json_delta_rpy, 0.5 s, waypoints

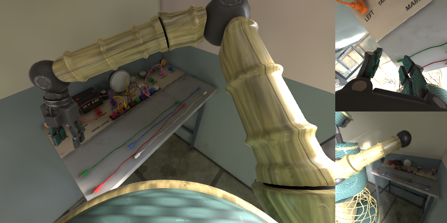R 383 364 128, -26 15 -95, -3 -99 -14, 54. Base. Camera 129 3 562, 68 2 -73, 3 -100 0

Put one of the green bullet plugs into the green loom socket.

{"arm": {"position": {"x": -39.2, "y": -21.7, "z": -19.4}, "rotation": {"roll": -3.0, "pitch": 26.0, "yaw": -24.0}}}
